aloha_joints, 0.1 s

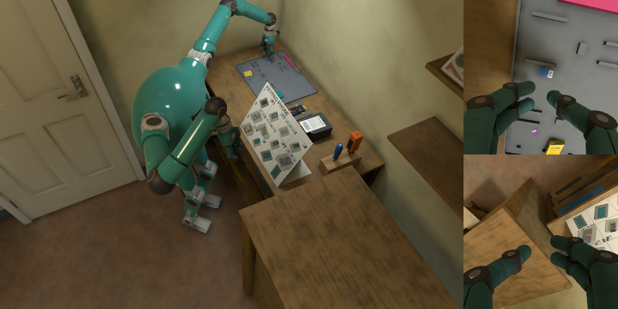R joints 102 79 -41 111 109 -113 -42, 391 -256 1236, 26 2 -97, -23 97 -4, 22, tips 0 -20 145, 12 19 146, -12 19 147. L joints 9 113 -53 71 -43 55 -81, 217 743 889, -2 1 -100, 80 -61 -2, 13, tips 0 16 146, 12 -15 146, -12 -15 146. Torso joints 475. Base. Camera 669 -943 2275, -23 53 -82, 93 35 -3
[0.164, 1.978, -0.920, 1.231, -0.742, 0.968, -1.410, 0.11, 0.000, 0.016, 0.146, 0.012, -0.015, 0.146, -0.012, -0.015, 0.146, 1.787, 1.386, -0.721, 1.935, 1.908, -1.972, -0.732, 0.17, 0.000, -0.020, 0.145, 0.012, 0.019, 0.146, -0.012, 0.019, 0.147, 0.475, 0.000, 0.000, 0.000]

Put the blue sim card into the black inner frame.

[0.171, 1.956, -0.906, 1.217, -0.771, 0.975, -1.400, 0.11, 0.000, 0.016, 0.146, 0.012, -0.015, 0.146, -0.012, -0.015, 0.146, 1.787, 1.386, -0.721, 1.935, 1.908, -1.972, -0.731, 0.18, 0.000, -0.020, 0.146, 0.012, 0.019, 0.146, -0.012, 0.019, 0.147, 0.475, 0.000, 0.000, 0.000]
